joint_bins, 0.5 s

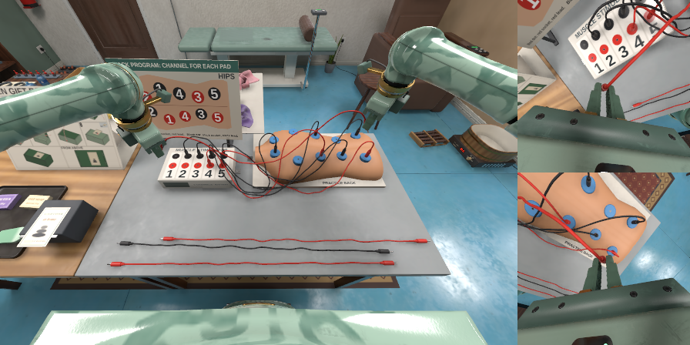R joints 89 46 -79 81 108 -107 20, 586 -325 236, 19 -9 -98, 73 -66 20, 11. L joints 85 53 -82 107 106 -109 42, 499 282 211, 20 11 -97, -70 -68 -22, 10. Torso joints 365. Base. Head 0 53. Camera 131 0 594, 61 0 -80, 0 -100 0

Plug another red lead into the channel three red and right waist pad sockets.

111 101 158 57 104 199 91 0 103 117 150 111 82 196 133 0 128 128 128 128 128 128
